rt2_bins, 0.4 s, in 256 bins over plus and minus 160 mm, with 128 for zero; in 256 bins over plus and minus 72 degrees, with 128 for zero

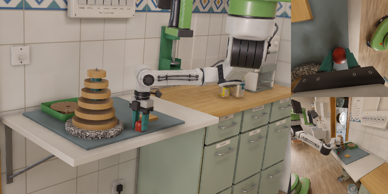R 790 156 31, 0 1 -100, -89 -46 -1, 40. Base. Camera -682 730 586, 90 -36 -26, -35 -93 7

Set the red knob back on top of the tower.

0 128 128 154 128 128 147 170 128 128 128
